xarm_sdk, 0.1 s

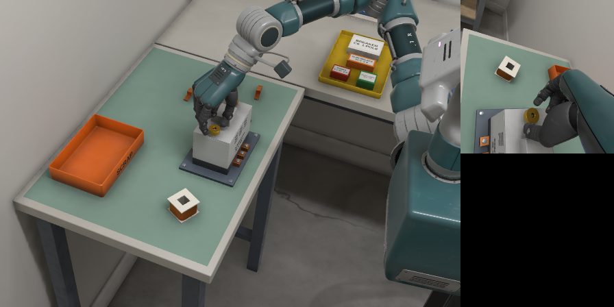R 471 -167 130, 0 0 -100, 65 76 0, 17, tips 15 24 125, 15 70 125, 7 43 73, -10 41 65, -22 40 58. Base. Camera 294 740 977, 11 -70 -71, -97 -22 7
arm.set_servo_cartesian([471.2, -167.0, 130.1, 179.7, 0.1, 139.5])
arm.set_gripper_position(153)
arm.move_thumb(15.1, 24.1, 124.8)
arm.move_index(15.4, 69.9, 125.4)
arm.move_middle(6.7, 43.0, 72.9)
arm.move_ring(-10.0, 40.6, 64.5)
arm.move_little(-21.8, 39.7, 57.6)
base.move(0.0, 0.0, 0.0)

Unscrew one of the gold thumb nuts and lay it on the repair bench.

arm.set_servo_cartesian([472.5, -167.0, 130.0, 179.9, 0.1, 119.3])
arm.set_gripper_position(154)
arm.move_thumb(15.3, 24.0, 124.7)
arm.move_index(15.4, 70.1, 125.4)
arm.move_middle(6.7, 43.0, 74.2)
arm.move_ring(-10.0, 40.7, 65.3)
arm.move_little(-21.8, 39.7, 59.1)
base.move(0.1, -0.1, 0.0)
